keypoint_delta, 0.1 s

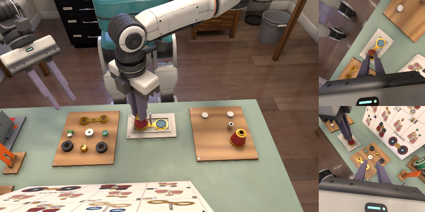R -279 442 398, 43 79 -44, -71 0 -70, 35. L -72 490 388, 0 100 0, 73 0 -68, 18. Base. Camera 559, -2 76 65, 100 3 0

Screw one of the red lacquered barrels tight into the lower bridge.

R500500500 L499501499512500490490500510
